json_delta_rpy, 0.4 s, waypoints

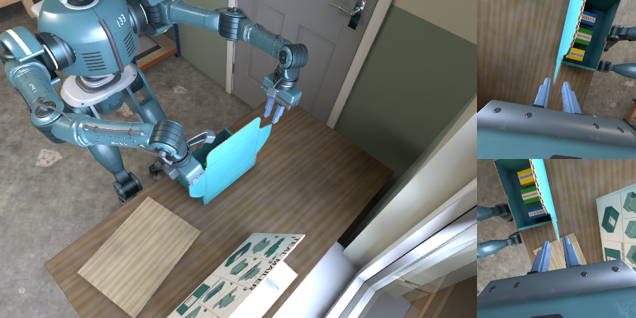R 616 -101 240, -1 21 -98, 100 -2 -1, 25. L 623 223 238, -2 -20 -98, -100 1 1, 23. Base. Camera 997 -361 986, -37 43 -82, 71 70 5

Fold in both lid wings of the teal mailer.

{"right": {"position": {"x": -0.7, "y": 13.8, "z": -53.8}, "rotation": {"roll": -0.3, "pitch": 0.2, "yaw": -0.9}}, "left": {"position": {"x": -0.2, "y": -14.3, "z": -53.3}, "rotation": {"roll": 0.0, "pitch": 0.0, "yaw": -0.5}}, "base": {"forward": 0.2, "left": 0.1, "turn_left": 0.0}}
